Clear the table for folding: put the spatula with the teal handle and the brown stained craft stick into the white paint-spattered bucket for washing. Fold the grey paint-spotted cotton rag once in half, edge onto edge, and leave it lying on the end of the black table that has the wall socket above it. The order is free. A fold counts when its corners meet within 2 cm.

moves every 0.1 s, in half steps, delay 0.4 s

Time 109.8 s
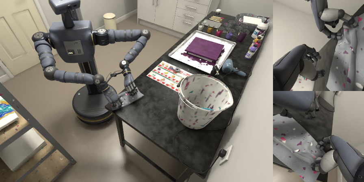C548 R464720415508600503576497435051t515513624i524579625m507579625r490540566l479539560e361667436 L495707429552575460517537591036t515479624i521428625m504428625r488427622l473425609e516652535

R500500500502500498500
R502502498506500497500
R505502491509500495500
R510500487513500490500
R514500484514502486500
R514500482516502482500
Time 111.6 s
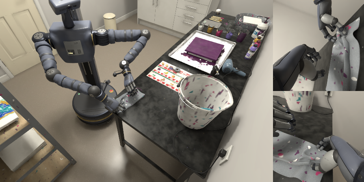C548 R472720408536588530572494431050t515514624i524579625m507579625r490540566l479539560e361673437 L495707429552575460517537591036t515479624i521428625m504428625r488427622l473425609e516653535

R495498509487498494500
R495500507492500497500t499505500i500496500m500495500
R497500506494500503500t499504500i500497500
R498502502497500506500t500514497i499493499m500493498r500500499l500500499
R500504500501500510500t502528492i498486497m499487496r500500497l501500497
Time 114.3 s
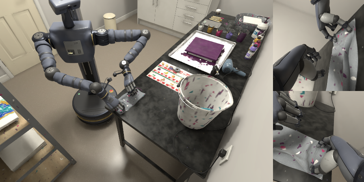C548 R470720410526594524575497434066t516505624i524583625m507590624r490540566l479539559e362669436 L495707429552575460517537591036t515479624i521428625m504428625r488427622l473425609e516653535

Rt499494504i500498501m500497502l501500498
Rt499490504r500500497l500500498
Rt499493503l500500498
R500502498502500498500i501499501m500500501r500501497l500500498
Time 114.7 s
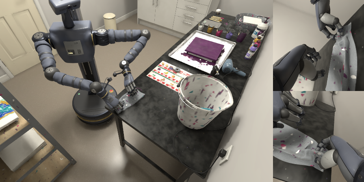C548 R469721410524594523575497434011t517542618i523565623m506571622r490540563l479539556e361668436 L495707429552575460517537591036t515479624i521428625m504428625r488427622l473425609e516653535

R502502498504500497500t499497501i501500501r500501499l500501499
R502502498504500497500t500497501r499502500
Rr499501502l500501502
R502500500502500498500t500498501r500500503l500500502
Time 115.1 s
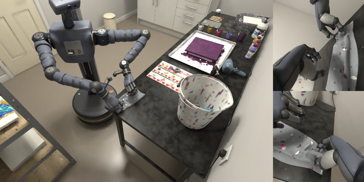C548 R469720410523595523575497434016t516533622i523563624m506567623r490540559l479540554e362668436 L495707429552575460517537591036t515479624i521428625m504428625r488427622l473425609e516653535

Rm500502502l500499503
R500500498502500500500t500499500r500499503
R500500498502500500500t500499500l501499502
R500502500502500498500m500501501r500500502
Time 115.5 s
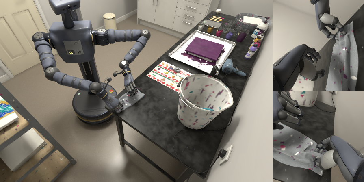C548 R469720410525594524575497434018t515531623i524563625m506566623r490542559l479541553e362669436 L495707429552575460517537591036t515479624i521428625m504428625r488427622l473425609e516653535

R500502500l501500501
R500500500502500500500r500500501l500500501
Rr500500501
Rl500500501
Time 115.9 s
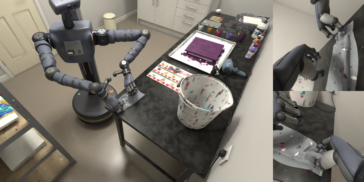C548 R469720410525593525575498434020t515529624i524563625m506566625r490540562l478539556e362669436 L495707429552575460517537591036t515479624i521428625m504428625r488427622l473425609e516653535

R500502500
hold
R500502500498500500500t500498501i500501501m500502501r500500501
R500500502492500503500t500494501i500507501m500506501l500500501
R500500502490500503500t500489501i500513501m500511501r500500502
R500500502494500501500t500488500i500514500m500511501
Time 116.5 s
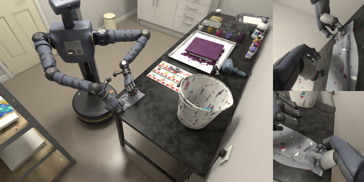C548 R469720410526593526575498434020t515529624i524563625m506566625r490541564l479539558e362669436 L495707429552575460517537591036t515479624i521428625m504428625r488427622l473425609e516653535

R500500500496500499500m500509500
Rm500506499
Rm500504500
Rm500501500
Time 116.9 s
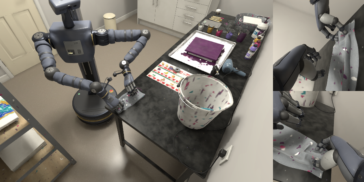C548 R470720410525594522575495434035t515522625i524572626m506573625r490541566l478539559e362668436 L495707429552575460517537591036t515479624i521428625m504428625r488427622l473425609e516653535

R500500500500500498500m500498501
Rm500498500
hold
hold
R498500502501500504500t499491499i500507500m500507500
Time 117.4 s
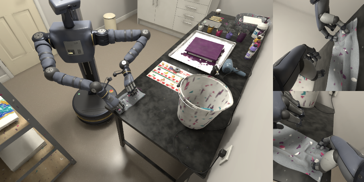C548 R470720410525595521575494434049t515516625i524578626m506581625r490541566l478539559e361668436 L495707429552575460517537591036t515479624i521428625m504428625r488427622l473425609e516653535

R496500503503500506500t499489499
R497500504501502506500
R497500504t500497500m500503500
R497500504t501501501
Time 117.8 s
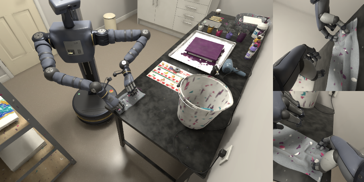C548 R469720410526594521575494434048t515515625i524579626m506579625r490541566l478539559e361668436 L495707429552575460517537591036t515479624i521428625m504428625r488427622l473425609e516653535

R494500503
hold
Rt500501500
hold
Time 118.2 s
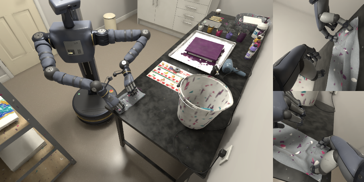C548 R469720411523595521575497434065t514506624i524585626m506586625r490541566l478539559e361667436 L495707429552575460517537591036t515479624i521428625m504428625r488427622l473425609e516653535

hold
R500492500 L503500506501494506500
R500482500 L507500509504486512500
R500472500 L510498513504478518500
R500466502 L510498515507476521500
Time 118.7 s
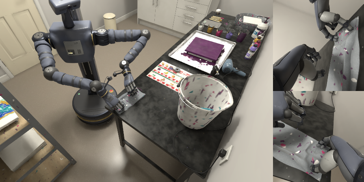C548 R468720411523595521575497434063t515508625i524585626m506586625r490541566l478539559e361667435 L495707429552575460517537591036t515479624i521428625m504428625r488427622l473425609e516653535

R500458502496500499500 L512498517507474521500
R499454504492498499500 L515498518507474521500
R499460508483492496500 L515498518507474521500
R500470512473488494500 L515500518507474521500
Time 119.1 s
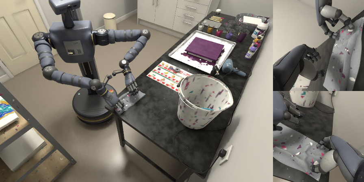C548 R468716411523595521575497434063t515508625i524585626m506586625r490541566l478539559e360665435 L496707431548582468502536593036t515479624i521428625m504428625r488427622l473425609e516653535

R500476516469486492500 L514498516505474522500
R500478516469486492500 L514498516507474521500
R500482514473490494500 L515500518507474521500
R502488512479492495500 L515500518507474521500
